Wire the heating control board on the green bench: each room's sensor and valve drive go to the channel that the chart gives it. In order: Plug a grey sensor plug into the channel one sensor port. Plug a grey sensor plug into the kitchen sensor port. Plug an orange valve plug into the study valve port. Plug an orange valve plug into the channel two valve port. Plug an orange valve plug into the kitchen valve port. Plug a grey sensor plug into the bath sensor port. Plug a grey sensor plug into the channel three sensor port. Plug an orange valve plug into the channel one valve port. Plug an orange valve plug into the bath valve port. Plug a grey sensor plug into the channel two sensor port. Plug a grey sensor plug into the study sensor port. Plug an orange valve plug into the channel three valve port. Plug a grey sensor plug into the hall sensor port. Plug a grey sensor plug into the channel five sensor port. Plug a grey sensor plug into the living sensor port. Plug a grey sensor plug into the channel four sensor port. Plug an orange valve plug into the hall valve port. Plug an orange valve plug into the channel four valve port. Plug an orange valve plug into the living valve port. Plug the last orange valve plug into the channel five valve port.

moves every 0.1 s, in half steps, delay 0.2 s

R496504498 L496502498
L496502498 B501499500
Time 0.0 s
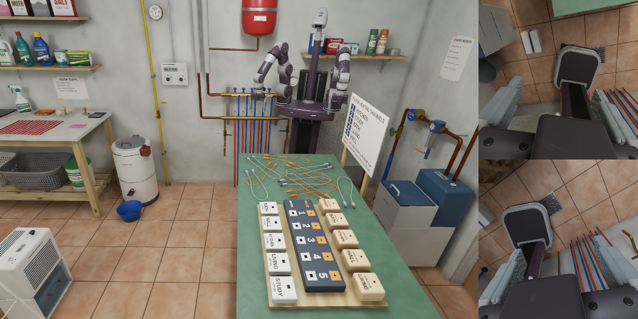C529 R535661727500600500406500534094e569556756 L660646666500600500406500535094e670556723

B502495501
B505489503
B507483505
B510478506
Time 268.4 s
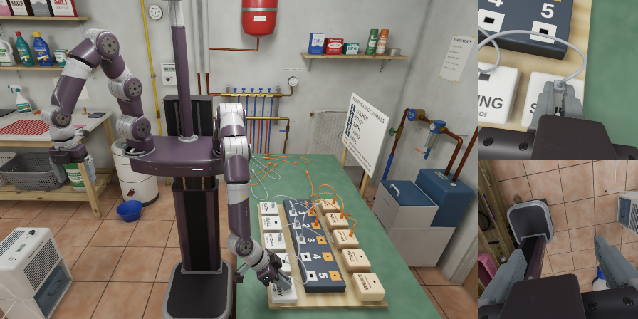C529 R361631440500600500400500499094e386525483 L539694388566575499501498400015e497593426

hold
L501498502
hold
L492488503501500502500
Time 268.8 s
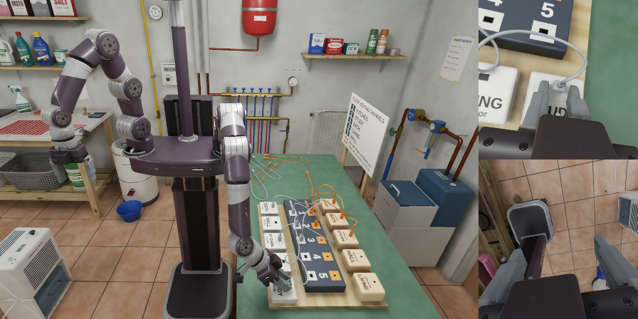C529 R361631440500600500400500499094e386525483 L540694388566575499501497400027e497593427

L476460503
L464428506499502503500
L465398512
L481384522506502501500
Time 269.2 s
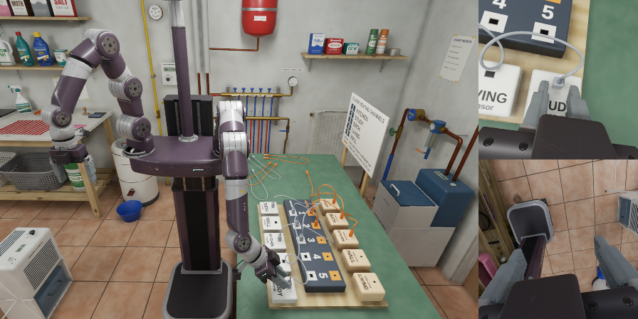C529 R362631440500600500400500499094e386525483 L536689388565576498501497400027e496589427

L503390543519506504500
L522412569529510508500
L536446595532514510500
L546472615535514511500
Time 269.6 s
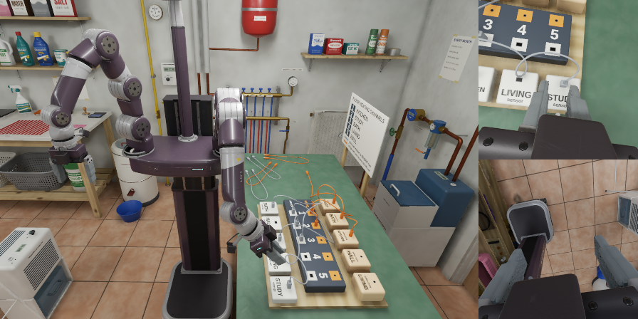C529 R361631441500600500400500499094e386525483 L534667394563577501496505400027e493569434

L548490626534514512500
L547498627535514514500
L547500627533516515500
L547500627533516515500
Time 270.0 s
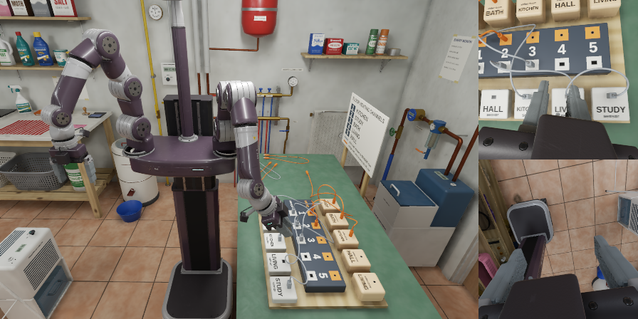C529 R361631441500600500400500499094e386525483 L542662414558581511485524404027e500557445

L545500628531516516500
L545498628531516516500
L546498629530516517500
Re500502500 L545500628531516519500e554488541
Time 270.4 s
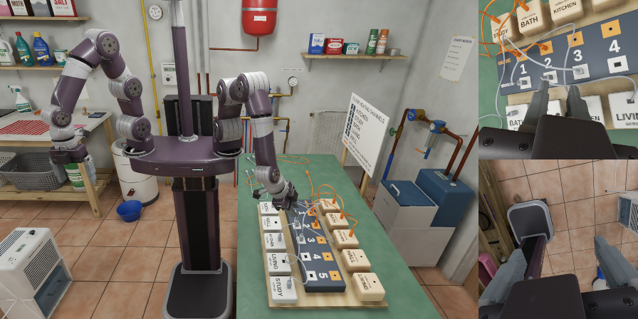C529 R361631441500600500400500499094e386525483 L553662443550583524468544416027e509552454

L545500628529516520500e555494543
L546498625529516520500e554496549
Re499498498 L544498626527516521500e555498553
L544498626527516521500e553502554
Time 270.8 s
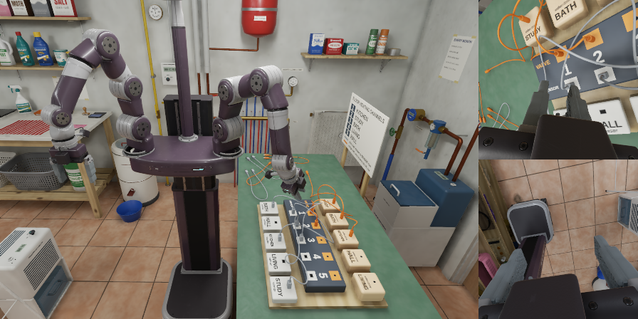C529 R361631441500600500400500499094e386525483 L563662470542584535451553431027e520549464

Re500502500 L544498626526516522500e553504559
L544496626526518522500
L544498626525518525500
L543498624525516525500
